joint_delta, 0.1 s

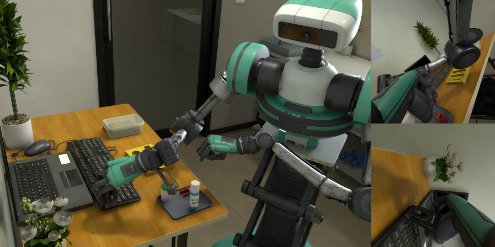R joints 33 31 -22 101 -21 -93 9, 557 -396 94, -14 -73 -66, 97 -22 4, 40, tips 15 18 124, 24 74 125, 6 74 126, -10 43 55, -22 42 51. L joints 43 15 -79 123 7 -48 31, 287 -230 112, 20 -49 -85, -31 79 -53, 0, tips 21 -44 80, 17 -47 124, 6 -44 74, -10 -41 66, -22 -38 60. Torso joints 203. Base. Camera 1193 248 760, -76 -46 -45, -54 84 5

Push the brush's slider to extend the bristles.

R499500501502501501500485t504531491i499485496m500485495r500499501l501500500 L500501500500500500500500t500500500i500501500m500500500r500500500l500500500 B500500500
